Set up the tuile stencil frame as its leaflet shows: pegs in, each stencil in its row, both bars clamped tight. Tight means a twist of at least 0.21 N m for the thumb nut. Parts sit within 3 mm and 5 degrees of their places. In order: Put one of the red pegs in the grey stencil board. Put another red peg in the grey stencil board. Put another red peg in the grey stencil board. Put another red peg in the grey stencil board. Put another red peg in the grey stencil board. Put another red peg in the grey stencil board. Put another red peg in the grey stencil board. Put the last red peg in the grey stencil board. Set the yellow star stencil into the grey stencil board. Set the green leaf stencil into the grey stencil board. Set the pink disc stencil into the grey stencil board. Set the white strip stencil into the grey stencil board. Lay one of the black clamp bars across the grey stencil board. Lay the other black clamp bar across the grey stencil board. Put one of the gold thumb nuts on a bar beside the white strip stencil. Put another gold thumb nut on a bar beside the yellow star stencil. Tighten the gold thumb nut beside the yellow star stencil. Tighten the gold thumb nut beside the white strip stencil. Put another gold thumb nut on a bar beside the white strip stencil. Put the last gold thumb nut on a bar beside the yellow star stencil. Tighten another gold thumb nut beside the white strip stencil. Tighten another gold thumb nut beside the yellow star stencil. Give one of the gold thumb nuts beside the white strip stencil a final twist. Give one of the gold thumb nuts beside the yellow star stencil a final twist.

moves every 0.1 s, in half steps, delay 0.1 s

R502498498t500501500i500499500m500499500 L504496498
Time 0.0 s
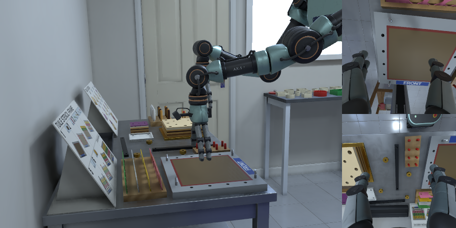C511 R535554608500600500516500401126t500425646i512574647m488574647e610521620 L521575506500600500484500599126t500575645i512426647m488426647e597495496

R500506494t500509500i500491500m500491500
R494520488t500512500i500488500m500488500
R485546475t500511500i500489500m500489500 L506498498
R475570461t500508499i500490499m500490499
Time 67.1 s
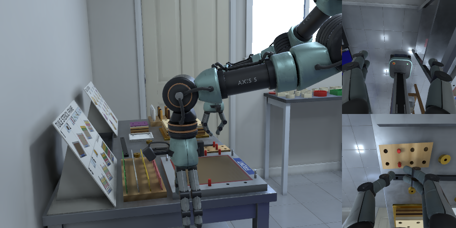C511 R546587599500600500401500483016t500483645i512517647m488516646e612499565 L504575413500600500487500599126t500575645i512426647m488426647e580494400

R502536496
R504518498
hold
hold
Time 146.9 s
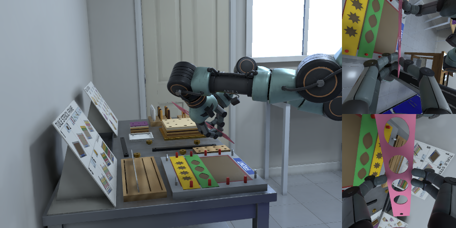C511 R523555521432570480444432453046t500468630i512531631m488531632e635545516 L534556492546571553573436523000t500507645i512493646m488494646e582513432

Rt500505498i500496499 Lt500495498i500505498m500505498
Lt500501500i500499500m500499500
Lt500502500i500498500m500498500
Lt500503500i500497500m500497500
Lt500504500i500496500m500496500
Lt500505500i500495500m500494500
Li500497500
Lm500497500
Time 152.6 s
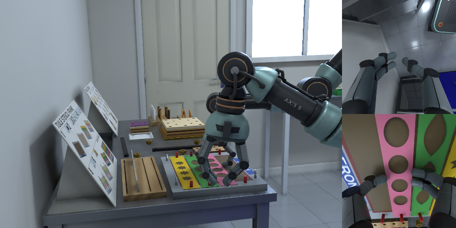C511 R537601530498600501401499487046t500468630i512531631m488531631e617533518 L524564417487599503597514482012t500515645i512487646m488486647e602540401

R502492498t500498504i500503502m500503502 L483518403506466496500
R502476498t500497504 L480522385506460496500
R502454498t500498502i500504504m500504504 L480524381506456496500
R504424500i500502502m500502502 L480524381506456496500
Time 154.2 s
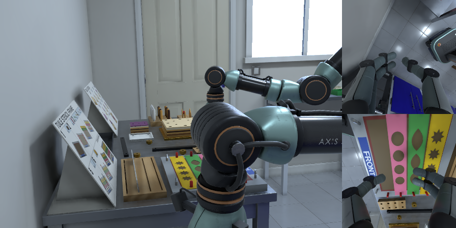C511 R537578529500600500401500487054t500464634i512535635m488535634e616532518 L510579350494600507578500562012t500515645i512487646m488486647e592519362

hold
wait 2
L504496504
R502498502 L504494504
hold
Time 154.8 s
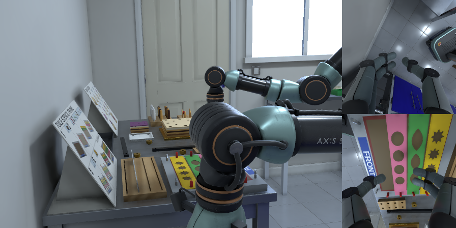C511 R537578529500600500401500487054t500464634i512535635m488535634e616532518 L510579350495600507579500562012t500515645i512487646m488486647e592519363

L504496502
hold
hold
B501498497
B506492487
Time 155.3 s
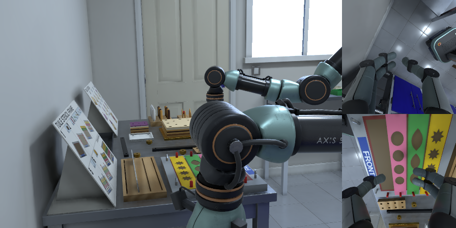C511 R537578529500600500401500487054t500464634i512535635m488535634e616532518 L510578350495600507579500562012t500515645i512487646m488486647e592519363

B512483472
B518474457
B522466444
B526460435
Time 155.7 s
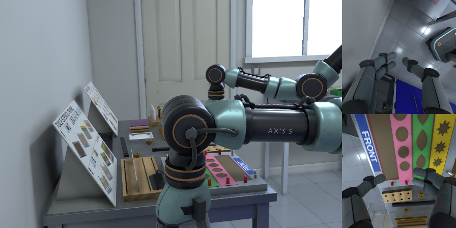C511 R541577550500600501400500497054t500464634i512535635m488535634e617532529 L498579374495600508584500554012t500515645i512487646m488486647e583519376

B529456429
B530454424
B530453423
B528455427
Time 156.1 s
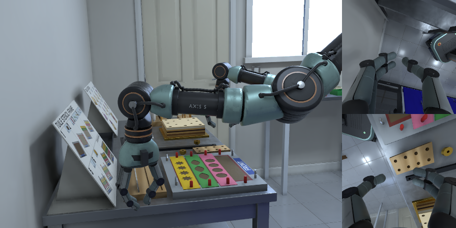C511 R557578597500600500402500517054t500464634i512535635m488535634e626532559 L478578434497600508593500536012t500515645i512487646m488486647e562520416

B526460434
B522466442
R504496496 B517474456
B512482469
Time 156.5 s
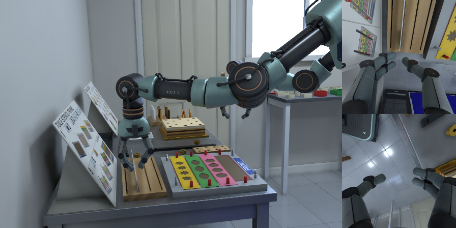C511 R579578635500600499406500535054t500464634i512535635m488535634e641532585 L471578490499600508598500518012t500515645i512487646m488486647e550519457

B507491484
hold
hold
hold
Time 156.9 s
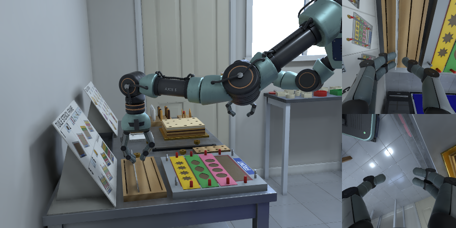C511 R585578642500600500408500539054t500464634i512535635m488535634e646532592 L471578501499600508599500514012t500515645i512487646m488486647e548520470

hold
hold
hold
hold
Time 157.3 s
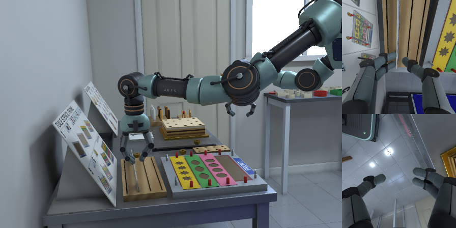C511 R584578642500600500408500539054t500464634i512535635m488535634e646532592 L471578501499600509599500514012t500515645i512487646m488486647e548519470

hold
hold
hold
L502510494
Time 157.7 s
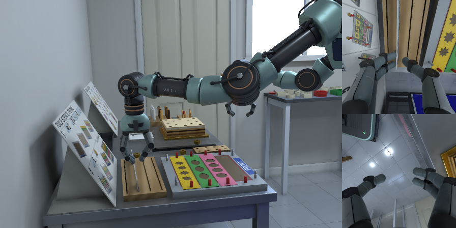C511 R584578642500600500408500539054t500464634i512535635m488535634e646532592 L471578500499600509599500514012t500515645i512487646m488486647e548519470

L502524486500498500500
L501540482
L501550482
L502548490
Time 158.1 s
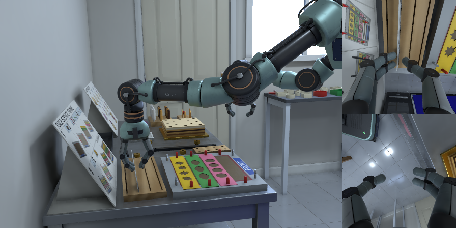C511 R584578642500600500408500539054t500464634i512535635m488535634e646532592 L470585498499600509599500515012t500515645i512487646m488486647e548520470

L504536496
L504520500
hold
L504496500
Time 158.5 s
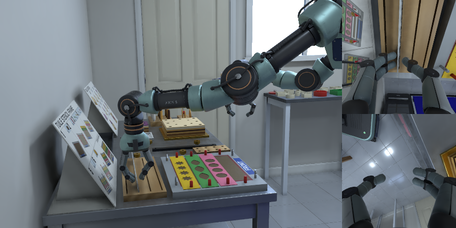C511 R584578642500600500408500539054t500464634i512535635m488535634e646532592 L470592497499600509599500515012t500515645i512487646m488486647e547520473

hold
Rt500502498i500498498m500498498 Lt500496500i500504500m500505500
R502496500t500503499i500498500m500497500
Rt500501498i500499498m500499498 Lt500496500i500504500m500505500
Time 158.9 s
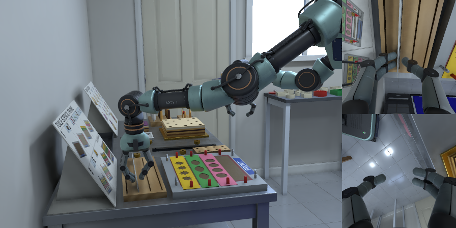C511 R584578642500600500408500539052t500465633i512534634m488534634e646532592 L470592497499600509599500515009t500513645i512488646m488488647e548520473

R504494500t500502500i500498500m500498500 Lt500496500i500505500m500506500
R504494500t500504499i500496499m500496499 Lt500496500m500506500
R504494500t500499499i500500499m500500499 Lt500496500i500505500
R504494500t500498499 L504496500t500496498i500503499m500504498
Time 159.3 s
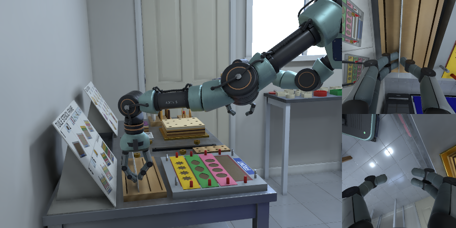C511 R584577642500600500408500539046t500468632i512531633m488531633e646532592 L470592497499600509599500515000t500510646i512492647m488493647e548520473

R504494500 L504496500t500488494i500508496m500510495
R502494500 Lt500480488i500514492m500516491
R502494500 Lt500479488i500516492m500517491
L504492500t500479488i500516492m500517491
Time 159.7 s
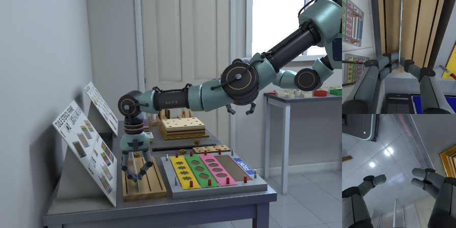C511 R584576642500600500408500539050t500466631i512533632m488533632e646531592 L470592497499600509599500515000t500508645i512494646m488495646e548520473

R504502498 L504476500
R504508498 L504454498
R504508498 L504424498
R504502500 L504398500
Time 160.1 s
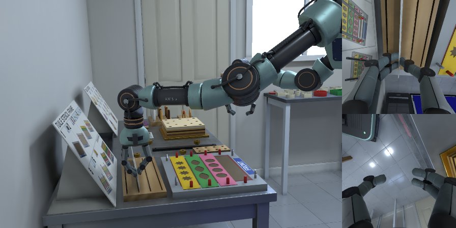C511 R584577642500600500408500539050t500466631i512533632m488533632e646532592 L470586497499600508599500515000t500508644i512494646m488495646e548520471

L506386502
L510392504
L519414519502500496500
L533442537502502492500
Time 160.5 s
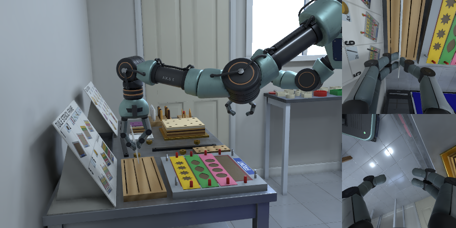C511 R584577642500600500408500539050t500466631i512533632m488533632e646532592 L471564498498600508599500515000t500508644i512494646m488495646e547517465

L550466562504504488500
L567482582506506486500
L579494595507506482500
L581496603507506482500
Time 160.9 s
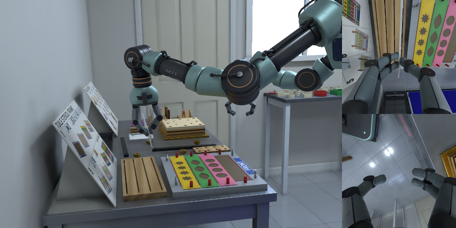C511 R584577642500600500408500539050t500466631i512533632m488533632e646532592 L482558511507599512599491512000t500508644i512494646m488495646e547518469

L572496613510506486500
L566496620516504491500
R502496500 L566496620516502491500
R502494498500500502500 L570496620516502491500
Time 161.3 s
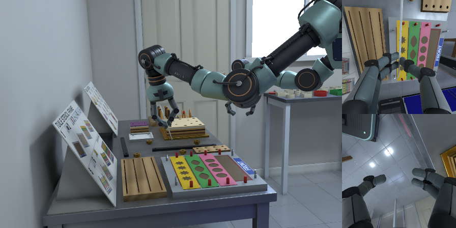C511 R584577642500600500408500539050t500466631i512533632m488533632e646532592 L497558535517597519598482507000t500508644i512494646m488495646e551524481

R504484496502494510500 L574494619514504488500
R506472494505488520500 L576496615514504486500
R508450494511482534500 L578496609513504484500
R508428490514476547500 L582496605511506482500
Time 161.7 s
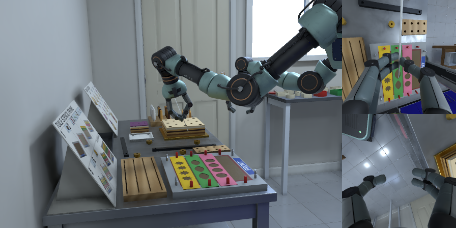C511 R584573641490599502406490534050t500466631i512533632m488533632e648534591 L512558560526592528596472502000t500508644i512494646m488495646e557527496

R510414488520470553500 L587494601507506480500
R508408488524468557500 L591496597505508480500
R506410488528470557500 L597498595503510478500
R504416488528474553500 L597496589503512476500
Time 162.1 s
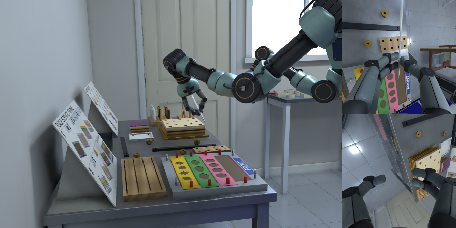C511 R585555639452587511413451510050t500466631i512533632m488533632e661543586 L530557581540586530591459496000t500508644i512494646m488495646e564527511

R494440492525480543500 L599496581499512476500
R482464495519484533500 L599494575497514476500
R472490499513490520500 L591496577499514476500
R466508503510494514500 L581496581503510478500
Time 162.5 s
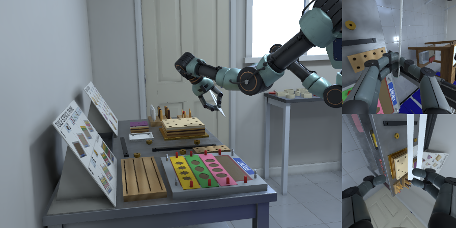C511 R582544638429568516430429489050t500466631i512533632m488533632e673548584 L551556598558578524582443488000t500508644i512494646m488495646e571522525

R464520505 L564496566504506486500
R470522505 L543496543504504492500
R482512501 L521496521
R494504498
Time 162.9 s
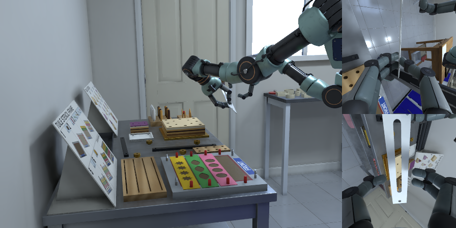C511 R575548640425565517433427486050t500466631i512533632m488533632e671548582 L563556611566572522575436483000t500508644i512494646m488495646e574514534

hold
hold
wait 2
R500498498
L500500494
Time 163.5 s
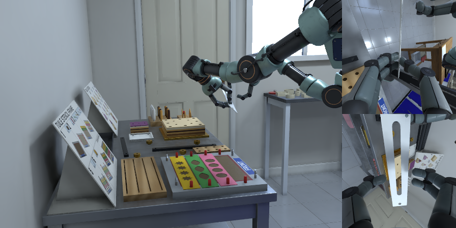C511 R575549640425565517433427486050t500466631i512533632m488533632e670548582 L563556612566572523575436483000t500508644i512494646m488495646e574513535

hold
L500498496
hold
R500498498
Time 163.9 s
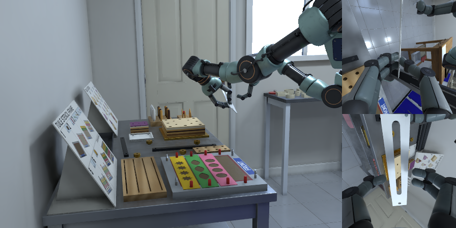C511 R574549640425565517433427486050t500466631i512533632m488533632e670547582 L563556611566572523575436483000t500508644i512494646m488495646e574513535

B498502502
B491510509
B480521518
B469532528
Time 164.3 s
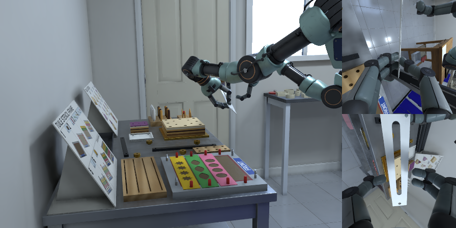C511 R572550637425565515434427485050t500466631i512533632m488533632e669547580 L561557608565572523575436485000t500508644i512494646m488495646e573513532

L501492478 B462539535
B459542538
B461540536
B465536532
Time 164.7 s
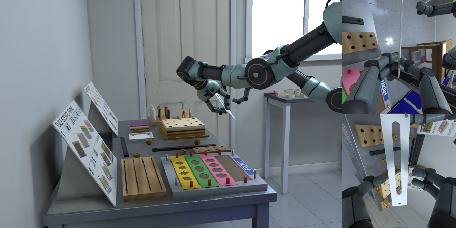C511 R561548601424564508436427478050t500466631i512533632m488533632e663548558 L553556572563571531577436492000t500508644i512494646m488495646e573514503

R504504512500500502500 B474527524
B485515514
B494507507
B493511510
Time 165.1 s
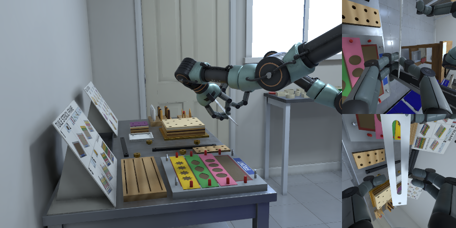C511 R557548581423564504437427473050t500466631i512533632m488533632e661548542 L550556551561571535577436497000t500508644i512494646m488495646e574512480

B485523519
B475537529
B469545535
B466550539
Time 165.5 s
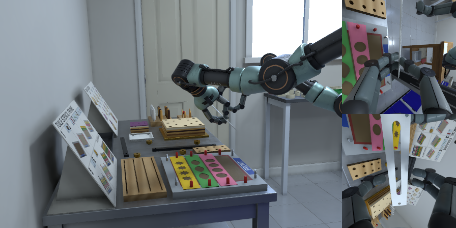C511 R550550565423564498439426471050t500466631i512533632m488533632e658548531 L545557535559572537577436502000t500508644i512494646m488495646e574513465

R502494490 B468547537
B473540532
B480528523
B490515513
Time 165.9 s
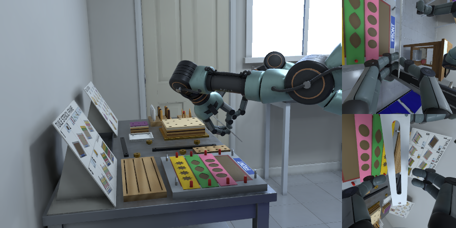C511 R543548526424564492443427464050t500466631i512533632m488533632e653548507 L541556495555571544576436509000t500508644i512494646m488495646e576513431

hold
hold
hold
hold
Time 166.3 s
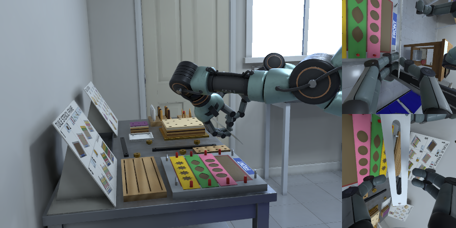C511 R541549524424564490443426463050t500466631i512533632m488533632e652548502 L541556493554572544576436510000t500508644i512494646m488495646e577512425

hold
hold
hold
hold
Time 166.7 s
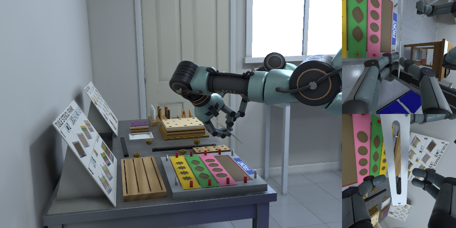C511 R542548523424564490443426463050t500466631i512533632m488533632e652548502 L541556492554572544576436510000t500508644i512494646m488495646e577513425

hold
hold
R490510496500500494500
R476524491500502488500
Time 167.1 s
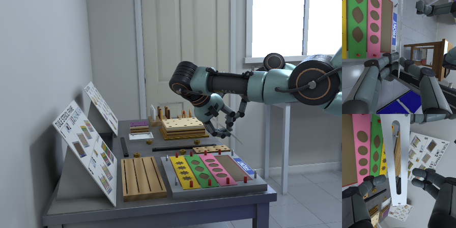C511 R541549524424564490443427463050t500466631i512533632m488533632e652548502 L541556493554572544576436510000t500508644i512494646m488495646e577513425

R470530491498502488500
R472528493
R484516495500500496500
hold
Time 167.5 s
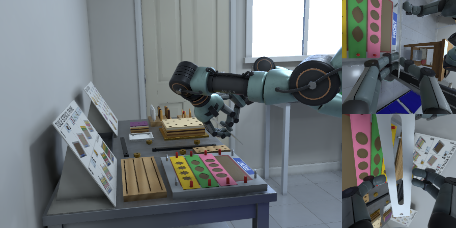C511 R535555522428569490438430464050t500466631i512533632m488533632e646545500 L541556493554572544576436510000t500508644i512494646m488495646e577513425

hold
hold
hold
hold
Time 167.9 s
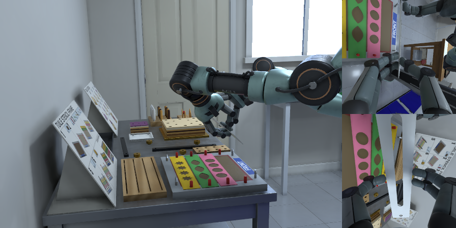C511 R536555522429570490437431464050t500466631i512533632m488533632e645545499 L541556493554572544576436510000t500507644i512494646m488495646e577513425

R500498500
hold
R500496498
hold
hold
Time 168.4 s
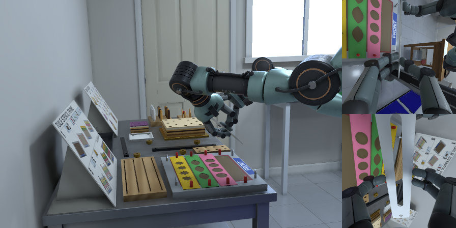C511 R535555522429570490437431464050t500466631i512533632m488533632e645545499 L541556493554572544576436510000t500507644i512494646m488495646e577513425

Li500517491
Rt500501500i500499500
Rt500503499i500497499m500498499
Rm500497499
Rt500501500i500499500m500499500
Rt500502500i500498500m500498500
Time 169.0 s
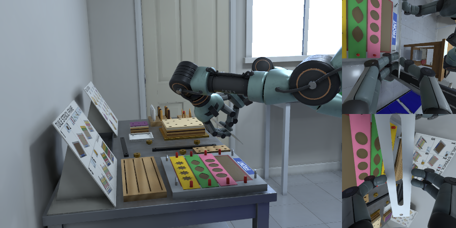C511 R535555522429570490437431464046t500468630i512531631m488531631e645545499 L541556493554572544576436510000t500508644i512494646m488495646e577513425

hold
Rt500502499
Rt500503499m500498499
Ri500498499
Rt500504499m500497499
Rt500505498i500497499
Rm500496499 Lt500489495i500509496m500508496
Ri500496499 Lt500499500i500501500m500501500
Lt500502500i500499500m500499500
Lt500503500i500498500m500497500
Lt500503499i500497499m500496499
Lt500505500i500495500m500493500
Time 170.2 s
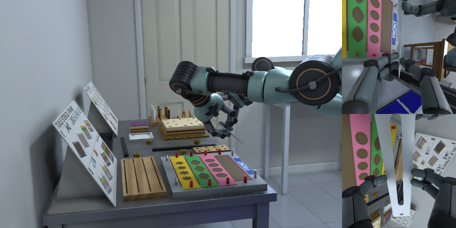C511 R535555522429570490437431464046t500468631i512531631m488531631e645545499 L541556493554572544576436510001t500510645i512492647m488493647e577513425

Li500495500
hold
L498490494
L490480486
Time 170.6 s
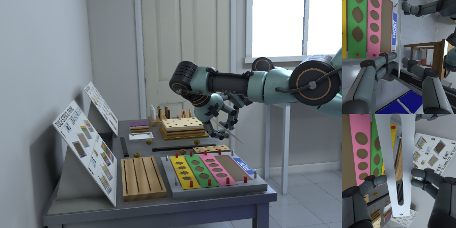C511 R535555522429570490437431464046t500468631i512531631m488531631e645545499 L541556493554572544576436510011t500515645i512487646m488487647e577513425

R504498498 L483474473500502504500
L479476457498506508500
L476490443495510518500
L466506429495514532500
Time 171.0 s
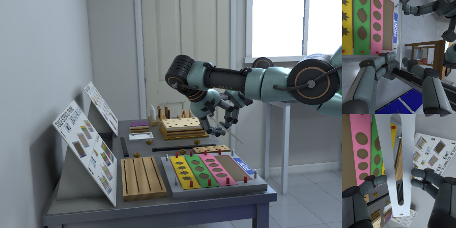C511 R535555522429570490437431464046t500468631i512531631m488531631e645545499 L537552488553573543578438509012t500515645i512486646m488486647e576512423

R506502500500502496500 L457518420497516544500
R510512504498504488500 L449522410496518554500
R518528509497510474500 L449522402492522558500
R526546515497516458500 L456520394486526556500
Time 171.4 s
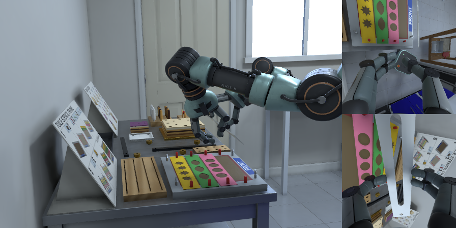C511 R536557523432572491434433465046t500468631i512531631m488531631e644545499 L527556472533587536593464501012t500515645i512486646m488486647e579521416

R533560517498518448500 L462518387482528551500
R537566521498520442500 L470518377478530547500
R539568521500520438500 L482516373477532541500
R537568521502518440500 L496514376475530531500
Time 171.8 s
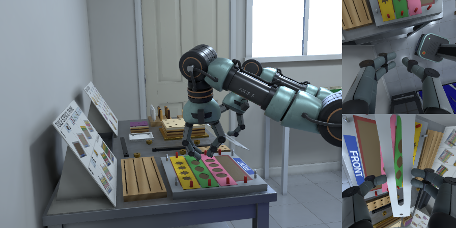C511 R543569527460591496411460476046t500468631i512531631m488531631e637541501 L518560448503598522599501484012t500515645i512486646m488486647e585532406

R531570517504514448500 L506512392477526521500
R524574515503510460500 L511510418482520513500
R516566509503506478500 L512504454488512506500
R510556504 L509502480
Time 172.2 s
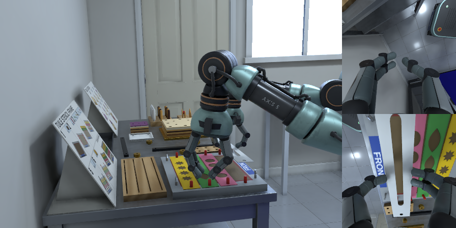C511 R550585530496600500401496486046t500468630i512531631m488531631e628534505 L517563425488599508592514464012t500515645i512486646m488486647e591540394

R504536500 L504498496
R502514500500500500500
R502502500
L502498500
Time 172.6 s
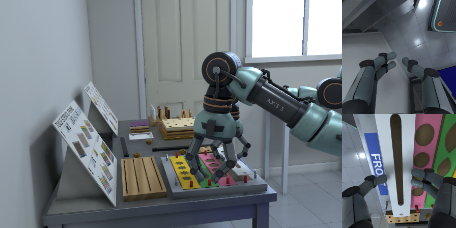C511 R551593531500600500401500487046t500468630i512531631m488531631e627533505 L518563423488599505592514462012t500515645i512486646m488486647e592540392

hold
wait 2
R504496500
L502498502
hold
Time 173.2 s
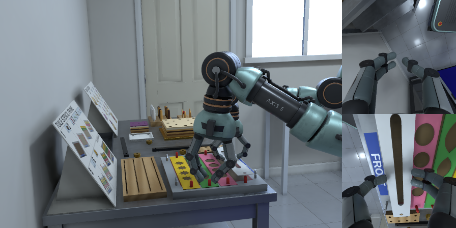C511 R551593531500600500401500487046t500468630i512531631m488531631e627533505 L518563423488599505592513462012t500515645i512486646m488486647e592540392

hold
hold
R504498502
R506500504502500500500
R508504502
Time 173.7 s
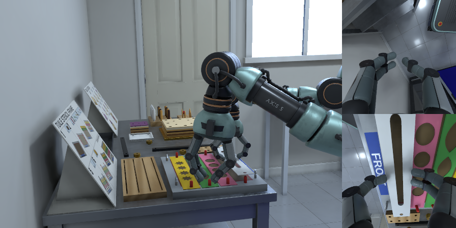C511 R551593531500600500401500487046t500468630i512531631m488531631e627533505 L518564423488599505592513462012t500515645i512486646m488486647e592540393

R506508500
R504510500
R502510500
R502508500
